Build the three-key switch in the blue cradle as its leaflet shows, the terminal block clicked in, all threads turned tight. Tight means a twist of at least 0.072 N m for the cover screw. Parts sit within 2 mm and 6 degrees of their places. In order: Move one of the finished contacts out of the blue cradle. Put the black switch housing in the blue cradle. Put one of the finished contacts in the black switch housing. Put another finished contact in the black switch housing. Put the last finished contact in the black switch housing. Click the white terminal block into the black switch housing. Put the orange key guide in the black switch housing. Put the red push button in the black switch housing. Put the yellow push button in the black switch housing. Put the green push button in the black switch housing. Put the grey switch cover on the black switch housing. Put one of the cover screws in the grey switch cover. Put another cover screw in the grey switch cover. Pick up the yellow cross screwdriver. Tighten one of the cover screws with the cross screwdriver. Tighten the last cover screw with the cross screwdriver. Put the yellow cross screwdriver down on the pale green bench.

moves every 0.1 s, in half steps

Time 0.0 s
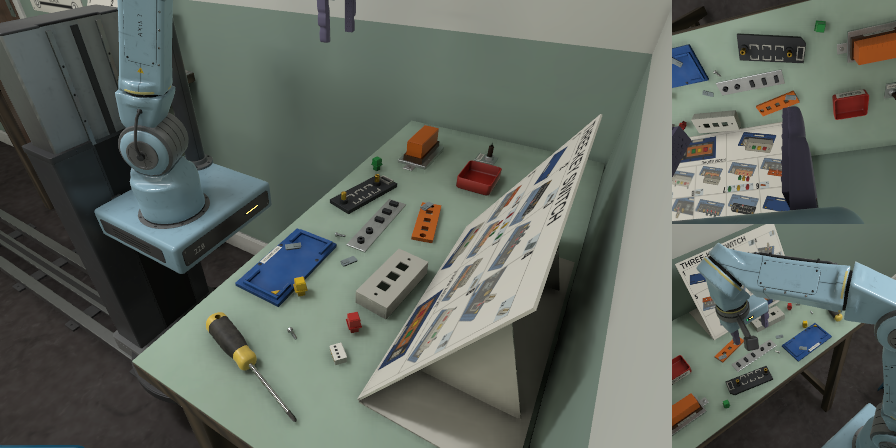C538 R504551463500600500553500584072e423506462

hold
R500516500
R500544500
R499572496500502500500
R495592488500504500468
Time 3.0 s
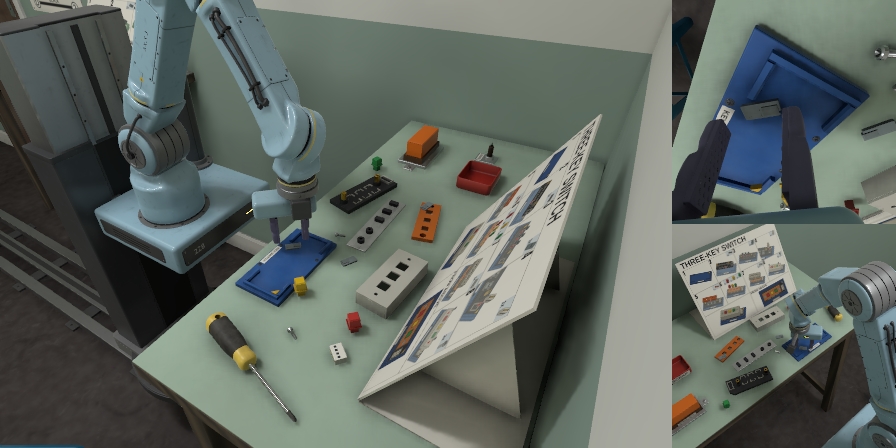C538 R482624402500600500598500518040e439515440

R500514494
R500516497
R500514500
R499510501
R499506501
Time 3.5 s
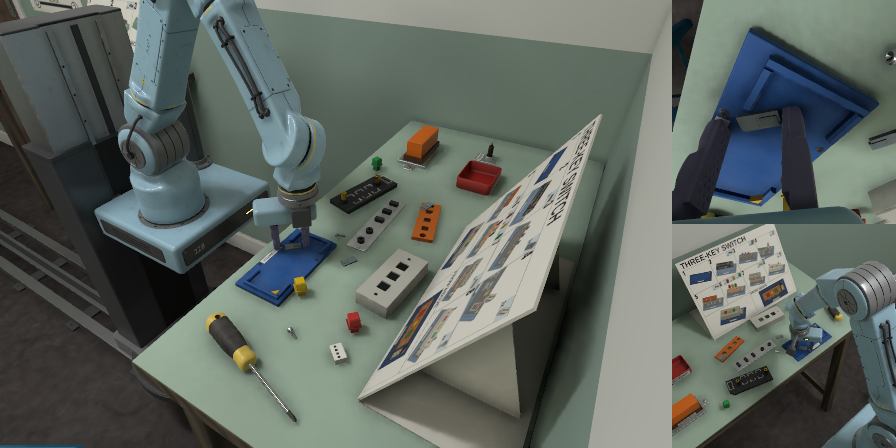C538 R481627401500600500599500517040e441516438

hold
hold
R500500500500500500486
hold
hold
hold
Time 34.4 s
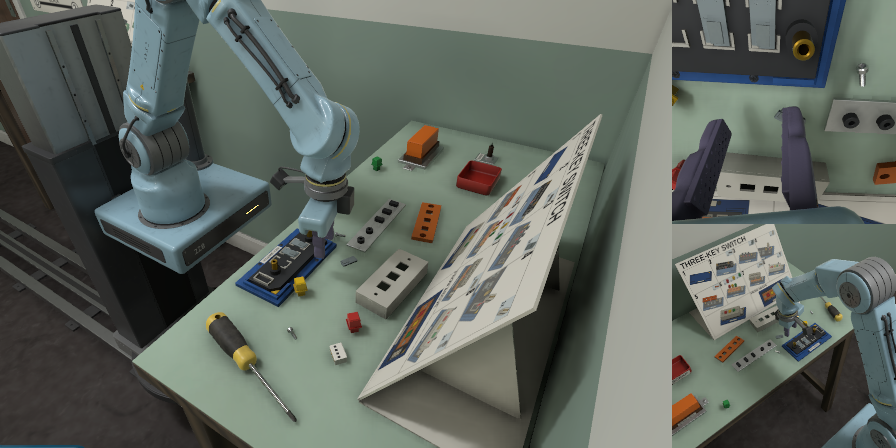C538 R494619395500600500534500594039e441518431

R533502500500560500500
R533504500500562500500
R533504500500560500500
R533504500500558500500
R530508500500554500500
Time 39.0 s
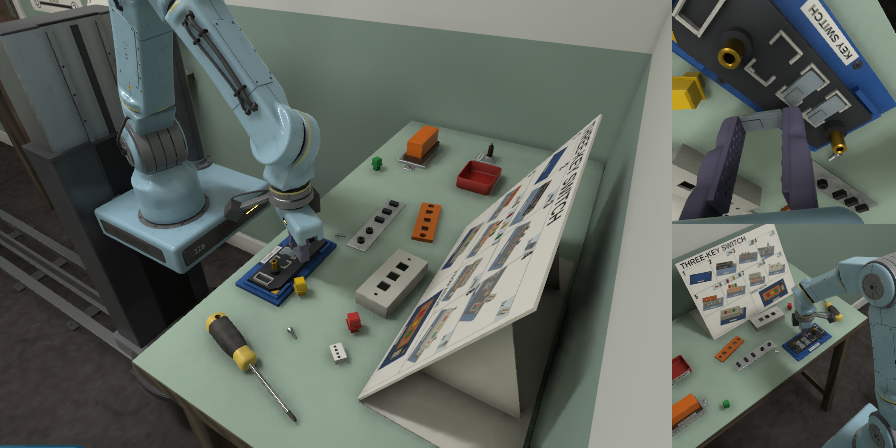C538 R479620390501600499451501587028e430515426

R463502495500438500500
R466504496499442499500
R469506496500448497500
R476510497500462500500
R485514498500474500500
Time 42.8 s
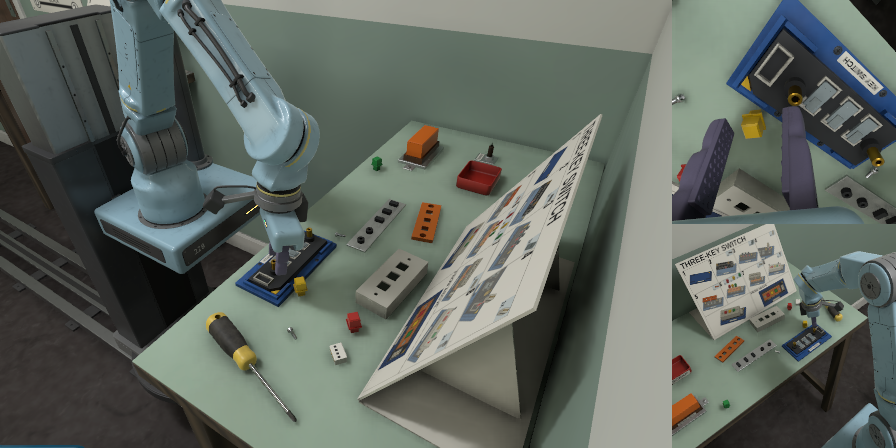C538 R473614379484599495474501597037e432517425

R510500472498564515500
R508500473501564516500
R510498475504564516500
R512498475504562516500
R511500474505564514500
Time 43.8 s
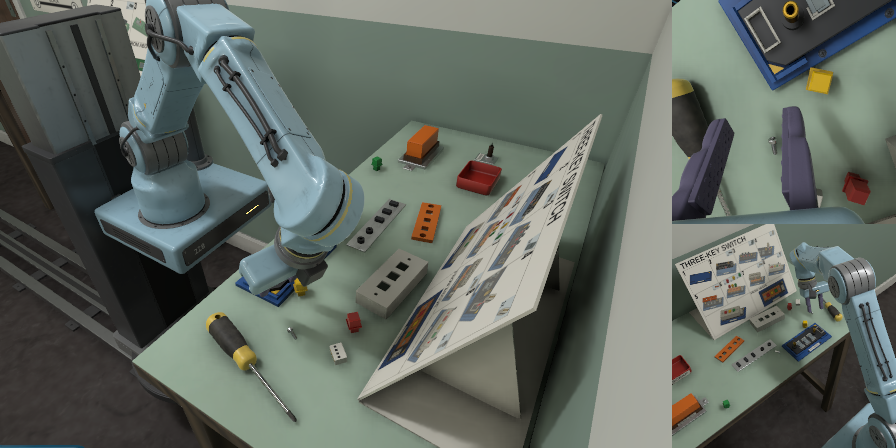C538 R479614365474589536582501557037e449537407

R515500475514564506500
R517500474515564505500
R518500473515566502500
R518502473514564501500
R520502474514564498500
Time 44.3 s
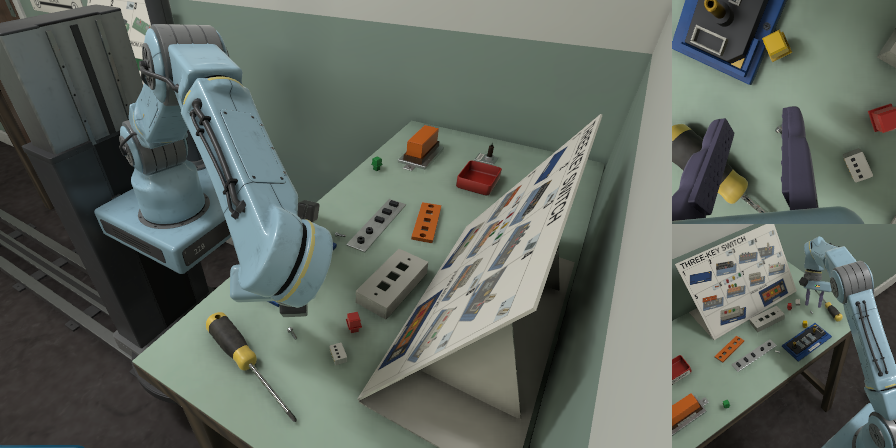C538 R484614358500582557600501499037e448546397

R520502471516564496500
R520502471514564495500
R521502470513566494500
R520502468513566491500
R520506466512566489500
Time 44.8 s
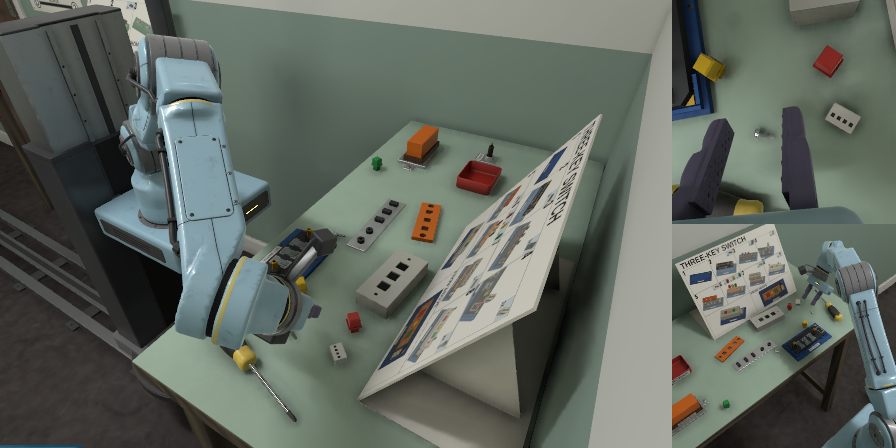C538 R490614350540573556581501441037e446548393

R520506466509564489500
R520508466508564488500
R517514465505562487500
R516520470503554489500
R511528479502536493500
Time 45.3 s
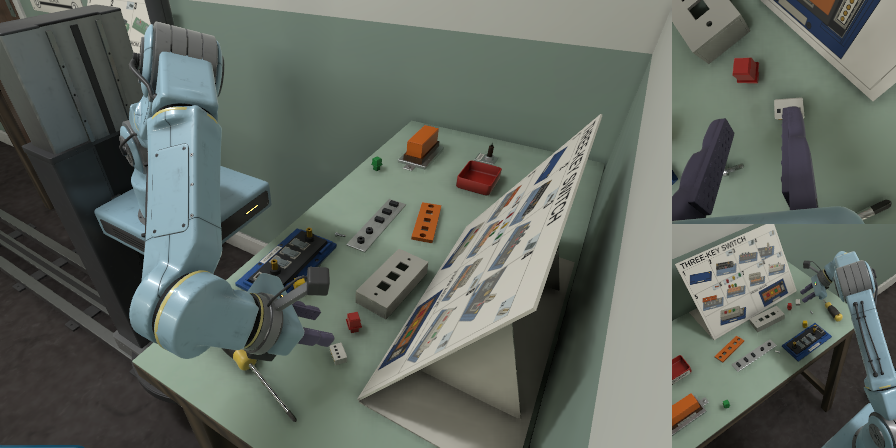C538 R495617340572563528536500407037e447546396

R503534489502520496500
R500524497
hold
hold
hold
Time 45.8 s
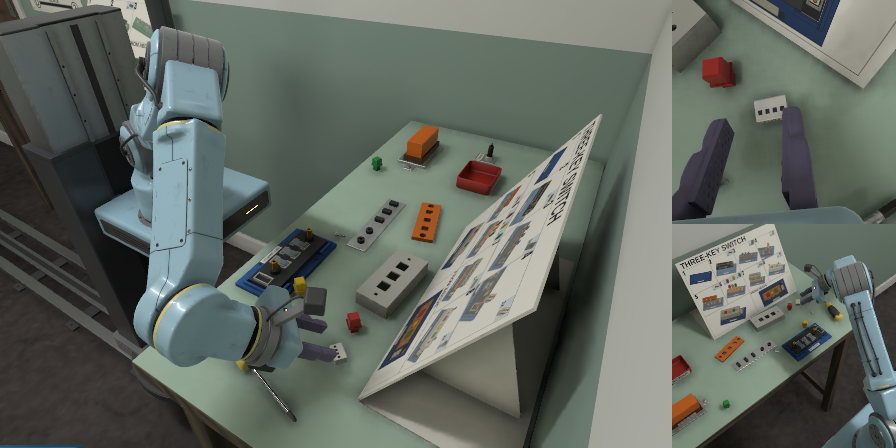C538 R496622339576561522527500404037e448547396

R507506499499498501500
R514510498499496501500
R516514499500496500500
R510514502
R504516502
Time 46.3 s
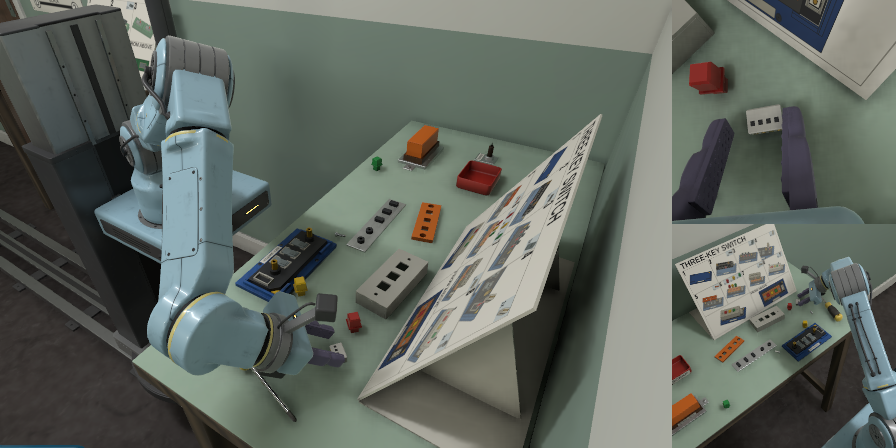C538 R499625339575562523529500404037e450550395

R501516501
R499514501
R498508504
R500504503
hold
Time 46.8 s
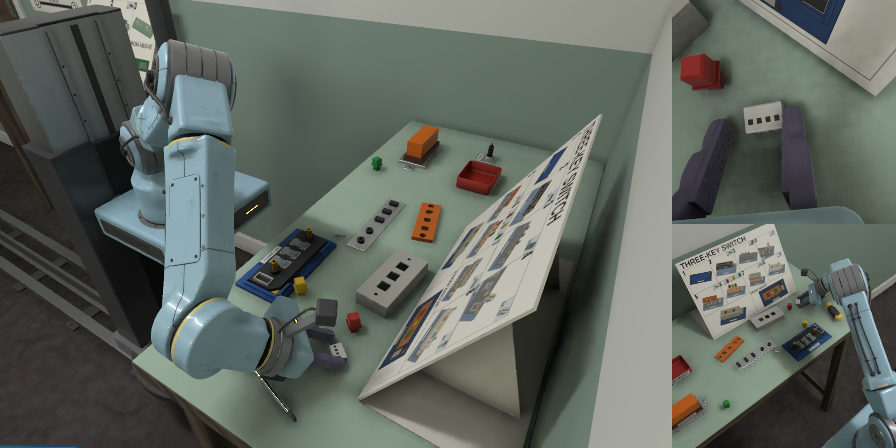C538 R498627339575562523529500404037e450551394

R500500500500500500482
hold
hold
hold
hold
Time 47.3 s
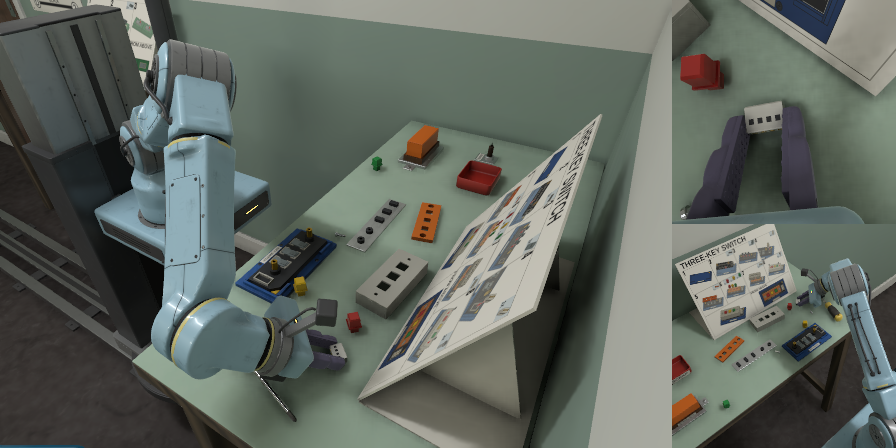C538 R498627339575562523529500404025e450551394

hold
R500500500500500500490
hold
hold
hold
hold
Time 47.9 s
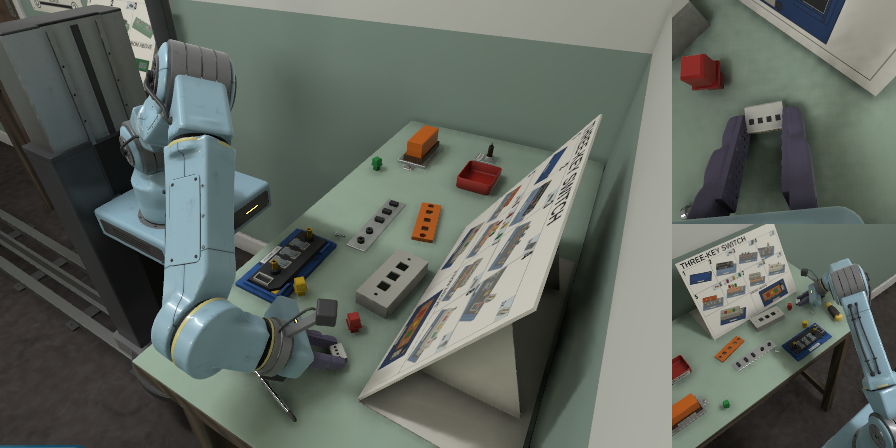C538 R498627339575562523529500404024e450551394

R500484500
R500466500499498501500
R493462507495482507500e498488507
R485470516495464513500
R479482522492450518500
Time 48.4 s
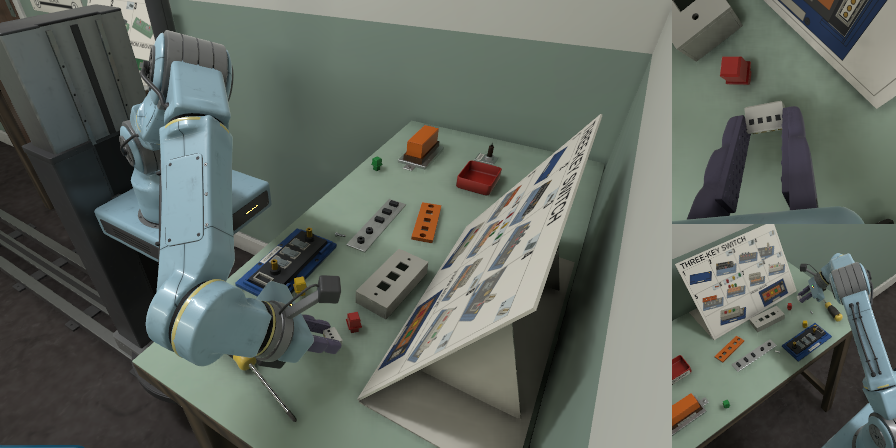C538 R497621341569566531542499409024e449548395

R476488524488440522500
R476494524483438520500
R475496526482436519500
R473496524481436518500
R474498521478436515500
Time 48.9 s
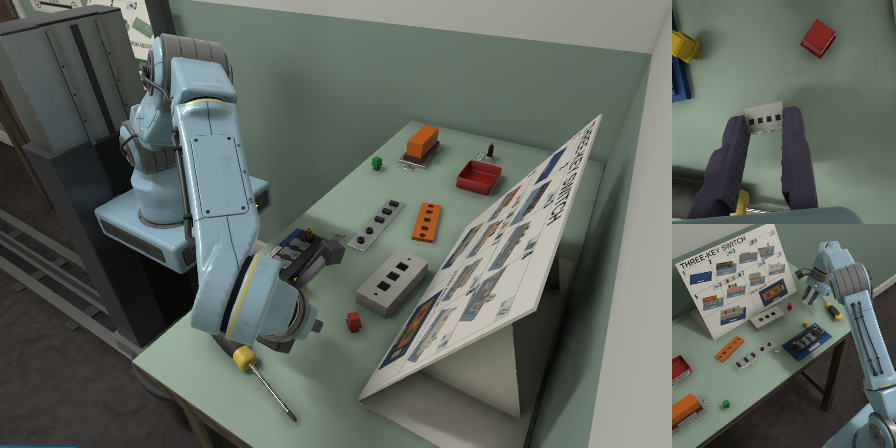C538 R489618348527583548588499452024e449549395

R475500520477436510500
R478500520476436509500
R476498519474434504500
R476498519474434502500
R478500517475438499500
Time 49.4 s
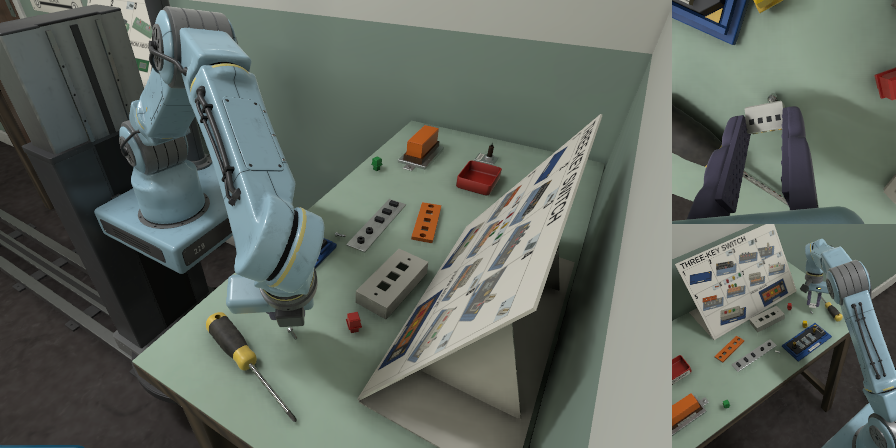C538 R483618353498594534599499511024e451542403

R481500518473436497500
R482498516475436493500
R482498516475436490500
R482500516478438488500
R485500516480438483500
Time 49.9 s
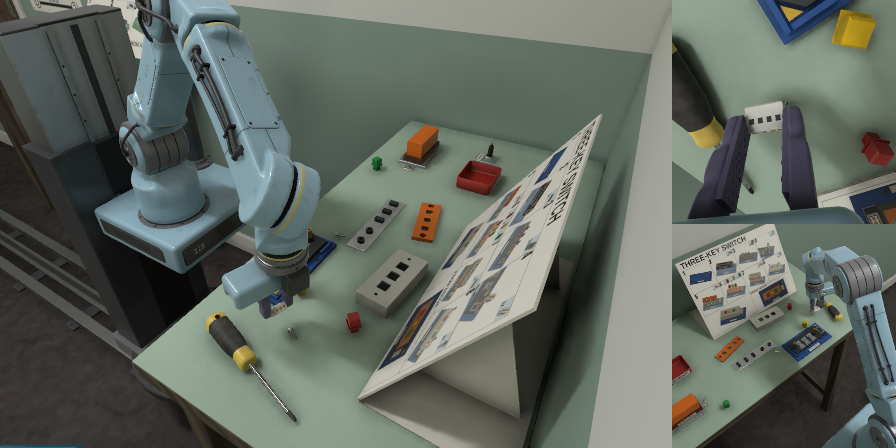C538 R478618358494600508576499566024e446529414

R485498516482438481500
R486498518484438479500
R488498519485438478500
R488498522490438477500
R488498522493438474500
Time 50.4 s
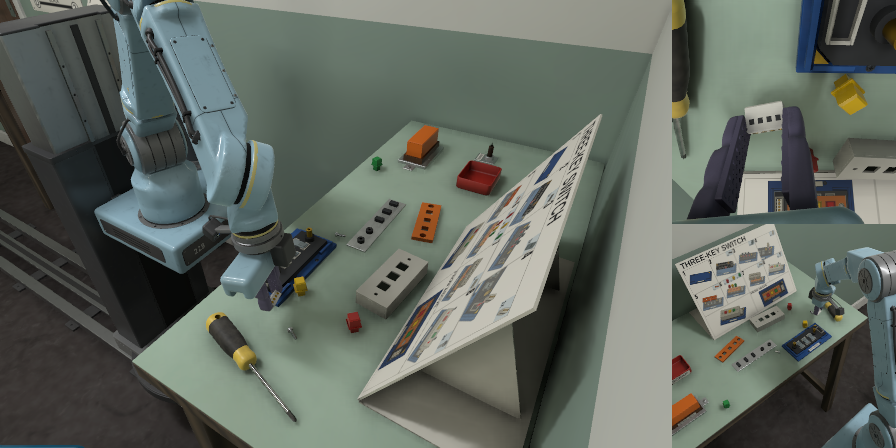C538 R474618363514599497525500597024e432520418

R488500522497438473500
R486500523500438473500e440492482
R485500525503438473500
R486498526505438473500
R486498526508436473500
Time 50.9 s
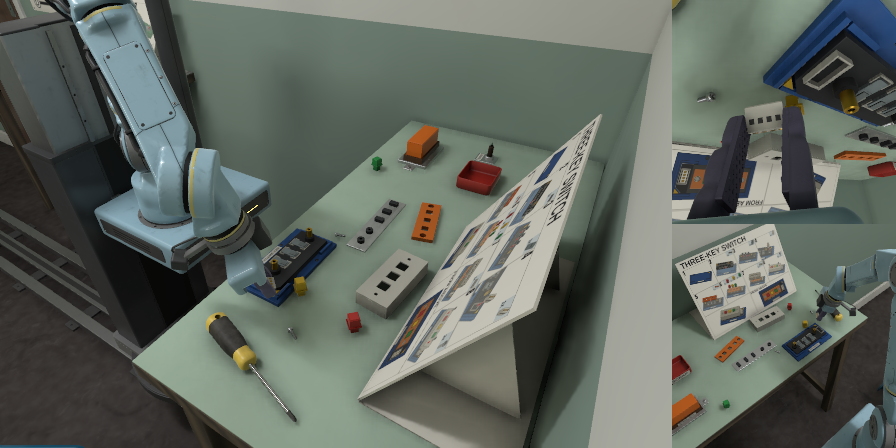C538 R470618370536593513466500594024e415518413

R485500528512438475500
R483500526515438478500
R482502527517438480500
R483504526519442482500
R485506519516456488500
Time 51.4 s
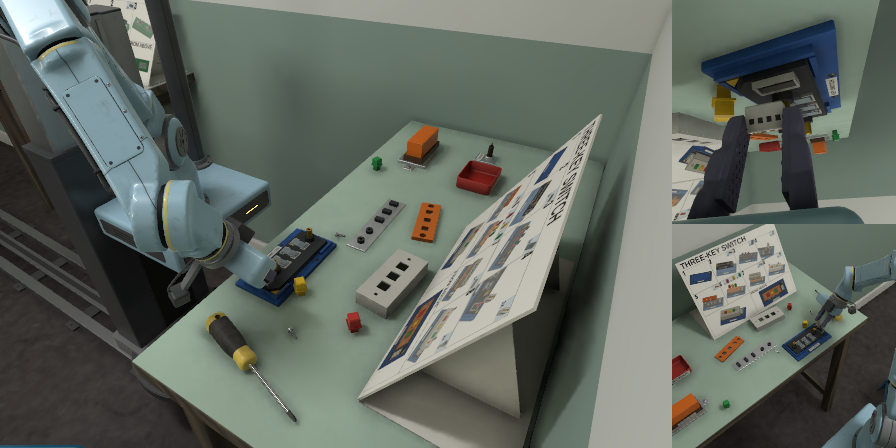C538 R466618377536581546421501562024e404525401

R490510512512472492500
R494508508507486496500
hold
hold
hold
R499502499499498501500
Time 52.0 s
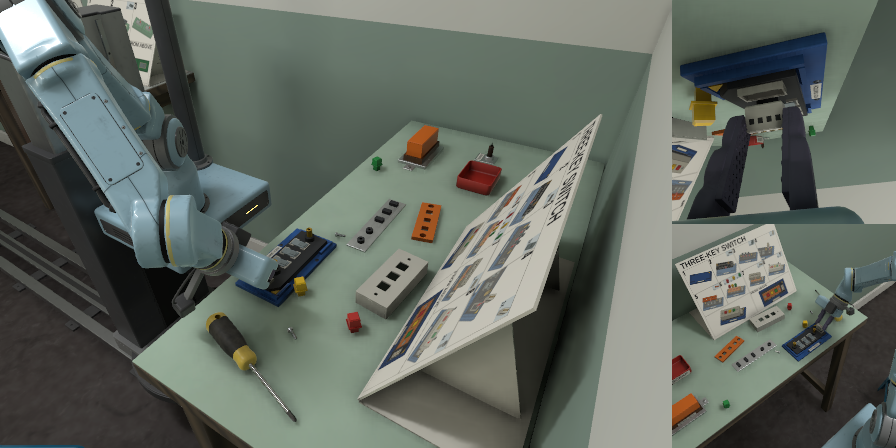C538 R465620378534578552416500554024e403528396

R499504499
R499506499
R499506499501500501500
R500506500
R500506500
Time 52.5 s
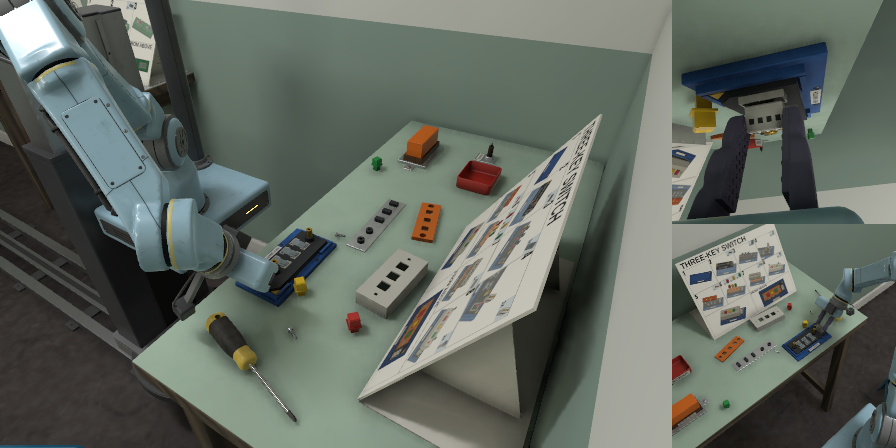C538 R465621378532579552415499553024e404529396

R500508500
R500510500
R500510500
R500510500
R500514500499500501500
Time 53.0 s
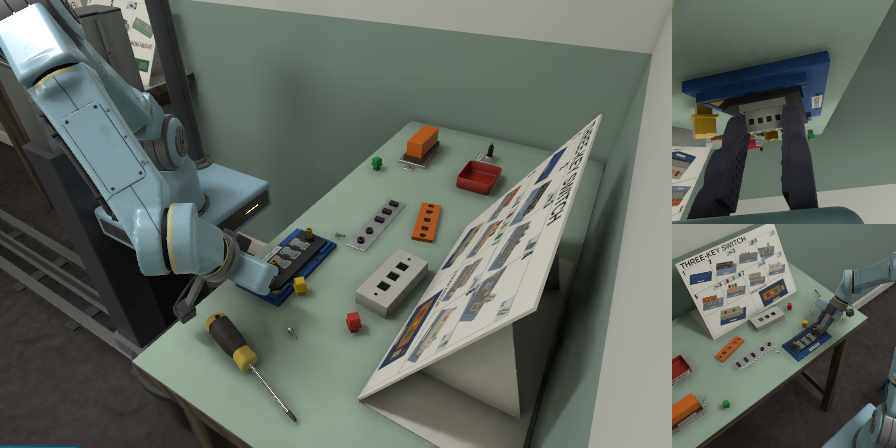C538 R465622378533579553415500553024e403530394

R500516500
R500516500
R500518500
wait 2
R500510500
R501502501498500504510
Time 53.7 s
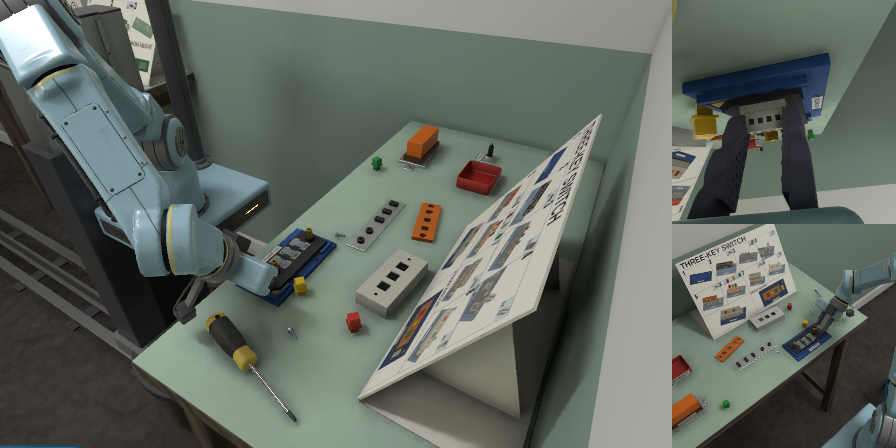C538 R464623378533579552415500553025e403530394

R501502501500500503507
R501500501499500501500
hold
hold
R497500500
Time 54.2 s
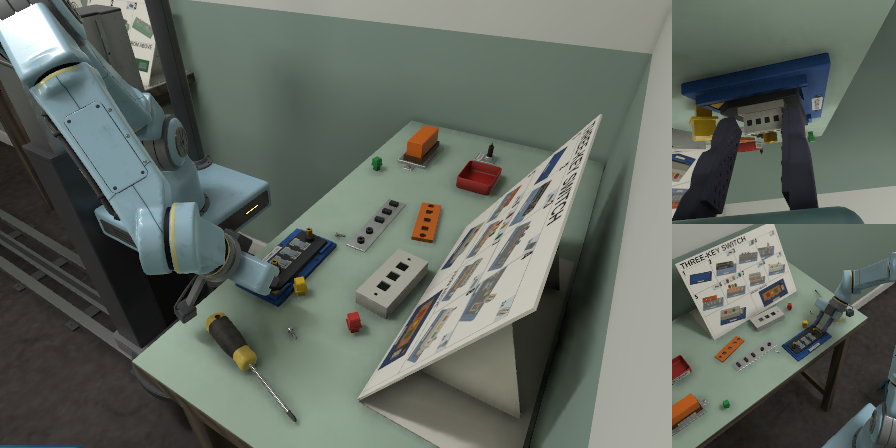C538 R465623378532579552415499553032e404530395

R497496500
R497480500
R504468502
R523470514496498504500
R547478528490496507519
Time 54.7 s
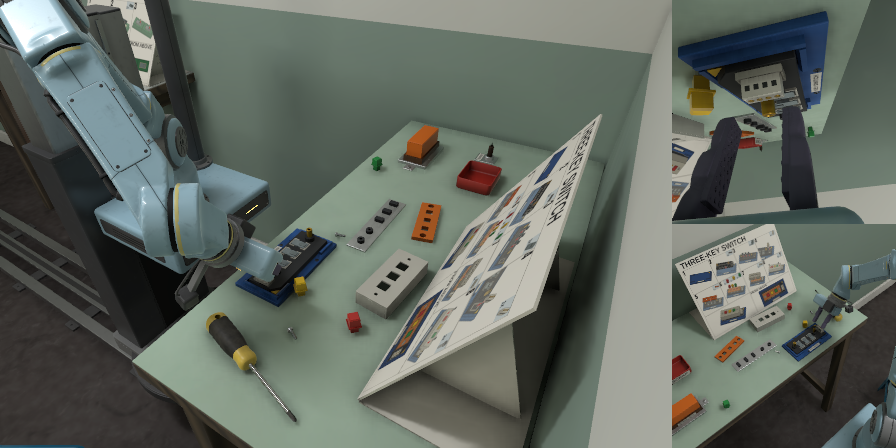C538 R468617380530581550415499552032e405527398

R570488541484494509500
R580494546481492512500
R587498551480492510500
R587498551480492510500
R587500551480492510500
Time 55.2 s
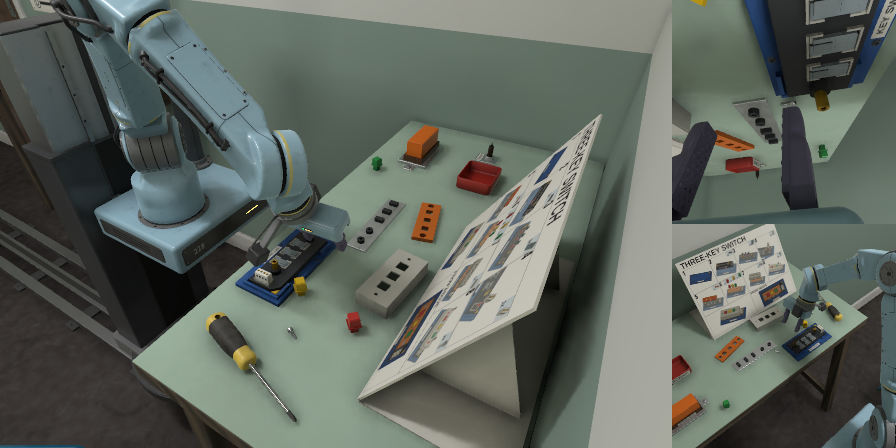C538 R490615393518591537411499546051e421523408

R588502549478492509500
R586502549478492509500
R588502552478492509500
R588504552478492509500
R586504549478492509500
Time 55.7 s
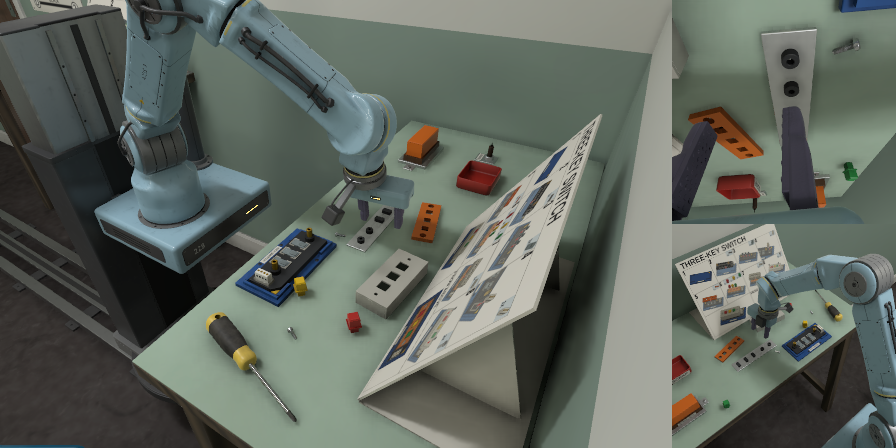C538 R512616406509598520408500540051e441524417

R587506548478492509500
R587510548480492508500
R579514545481492506500
R563516537483494505500
R541522525489496502500
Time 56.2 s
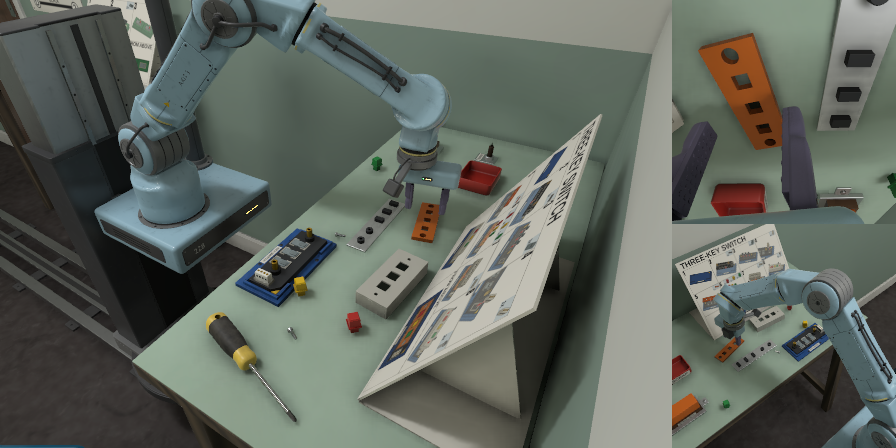C538 R533619418501600503406500534051e460532428

R521528511494498503500
R508518503
hold
hold
hold
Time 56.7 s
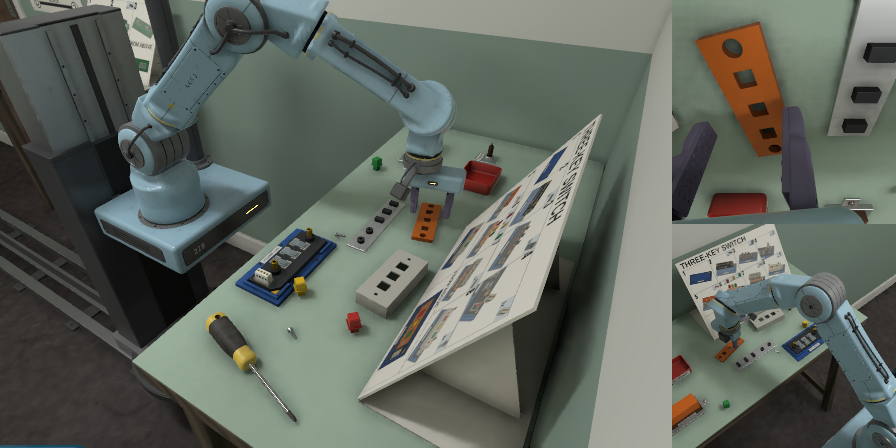C538 R536622420500600500406500533051e464535429

R501514504
R502526509499500499500
R502528509
R501522504
R503514500
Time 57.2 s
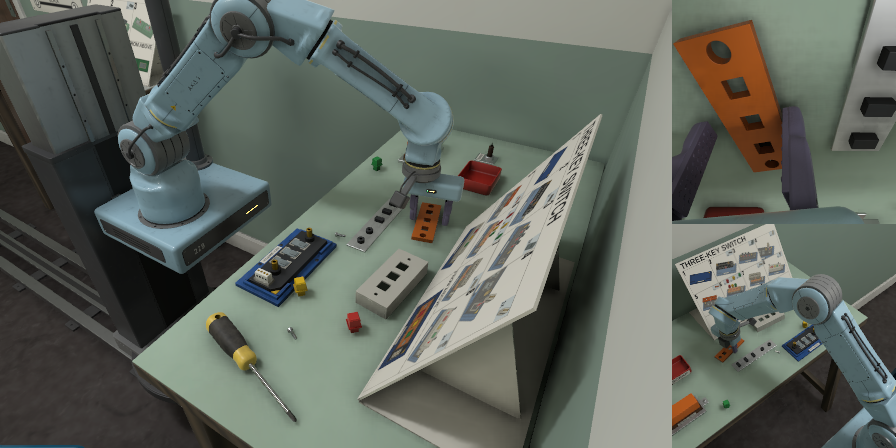C538 R536628421500600500406500533051e466537429

R501510499
R501504499
hold
hold
R500500500500500500486
hold
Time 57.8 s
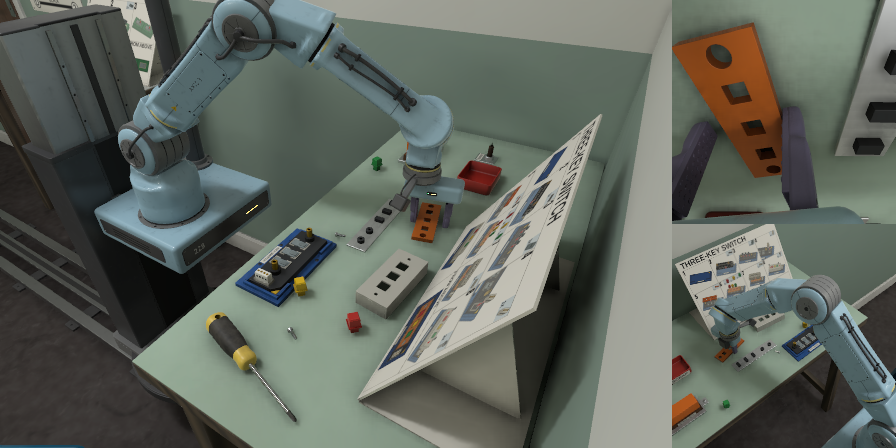C538 R537629421500600500406500533051e467537429

hold
hold
R500498500500500500495
hold
hold
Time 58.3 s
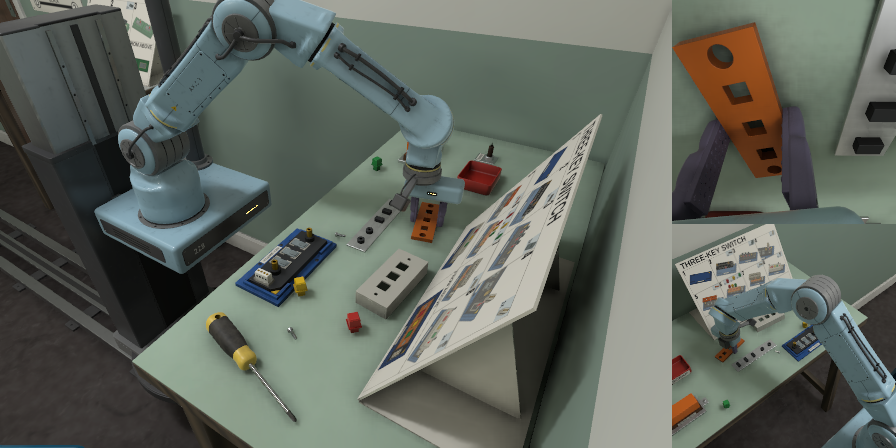C538 R537629421500600500406500533039e467537429

hold
R500484500
R497464500
R483452494
R465452486500502500500
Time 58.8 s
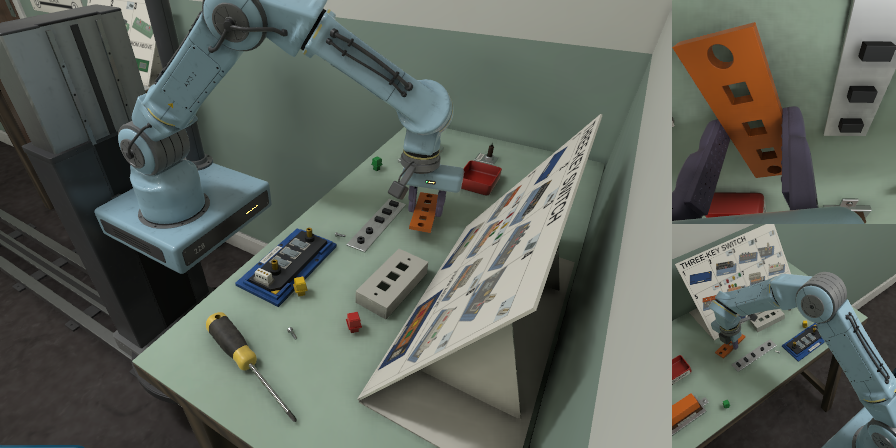C538 R534621420500600500406501533039e463534430

R442460475500508500500
R419472468500510500500
R408480462500510500500
R405486462500510500500
R405492462501510501500
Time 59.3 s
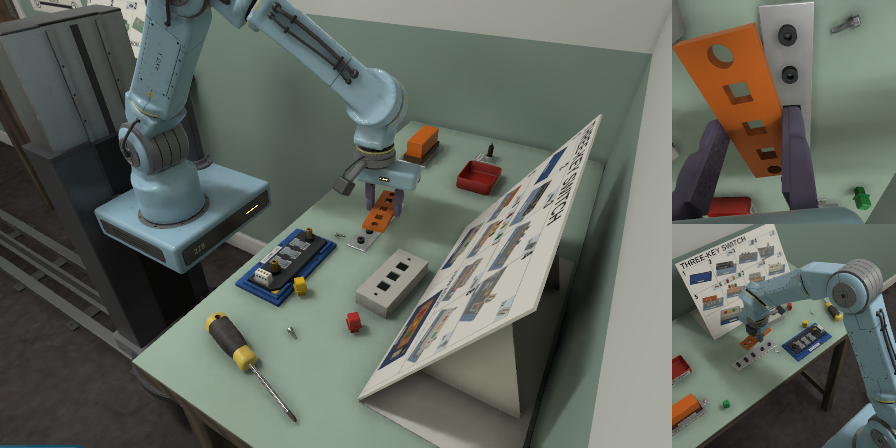C538 R511615410501600499409501542039e447522429

R405496462501510501500
R407498463500510500500
R405500462499510501500
R408500462499510501500
R414502465500510500500
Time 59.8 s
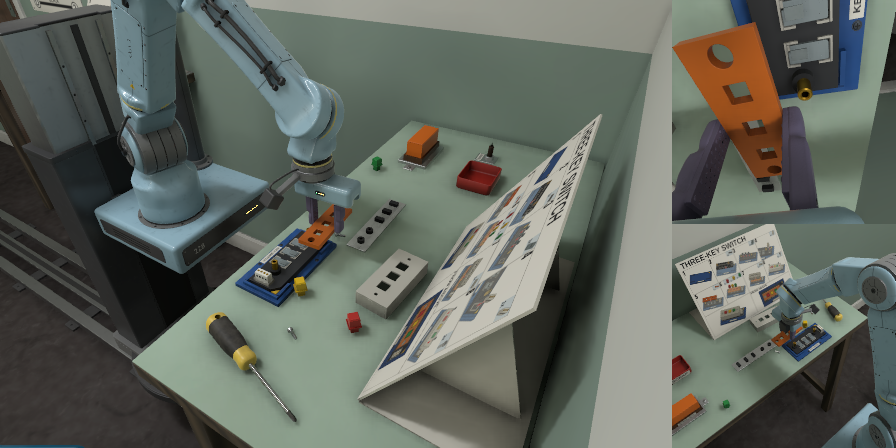C538 R486615400500600499414501550039e431514430

R431504471500508500500
R449506479
R465510486500504500500
R476510492
R487508495
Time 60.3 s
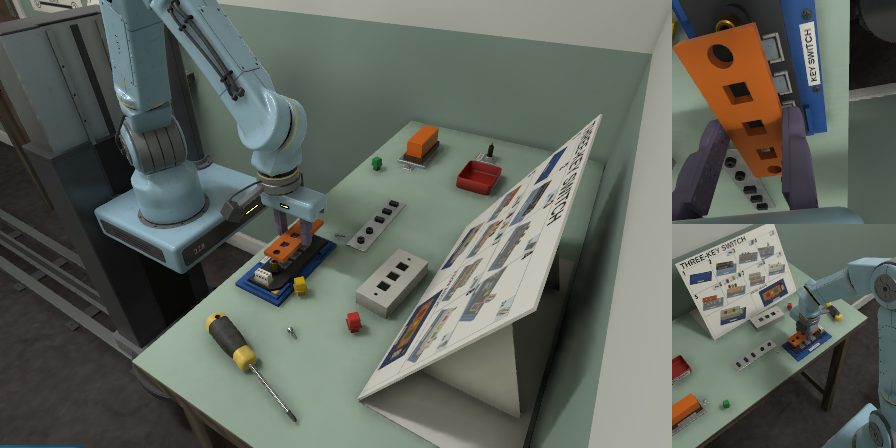C538 R475617396501600499416501554039e424512430

hold
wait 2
R499502499
R499504496
R497506494501500501500
R497506497
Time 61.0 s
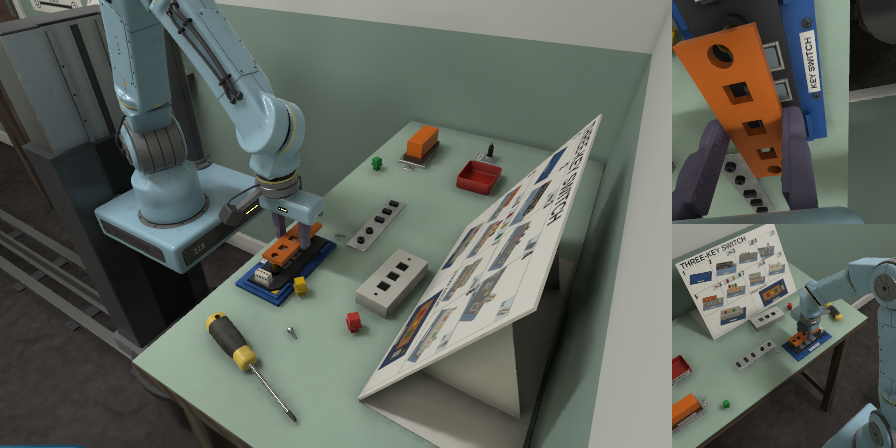C538 R474618395500600500416500554039e424513429

R497504497
R499504499
R500508500
R500510500
R500510500
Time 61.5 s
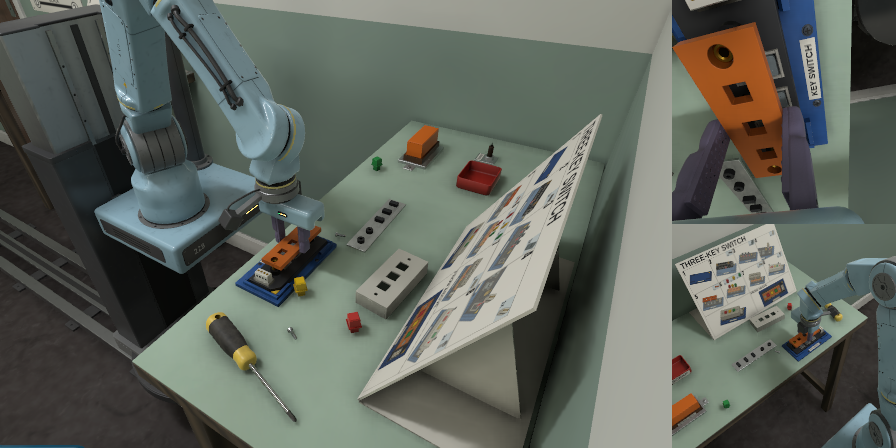C538 R474620394500600500416500554039e425513428

R500512500
R500512503
R500512500
R500508500
R500504500
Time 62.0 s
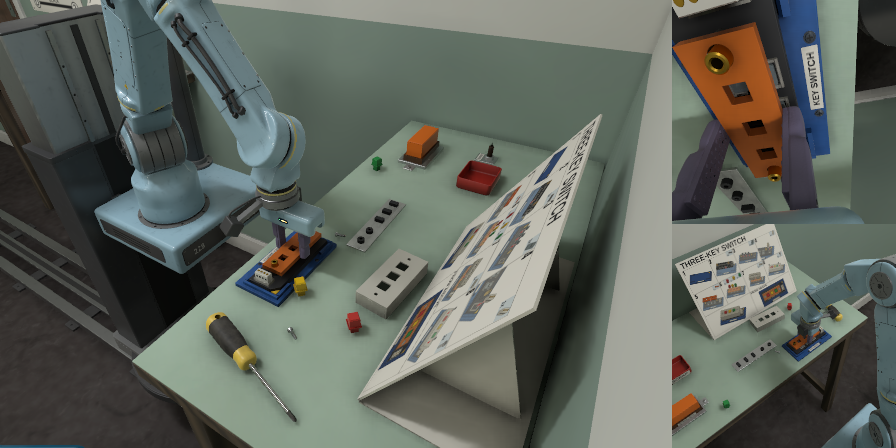C538 R474623394500600500416500554039e426514427

hold
hold
R500502500500500500510
R500502500500500500506
hold
hold
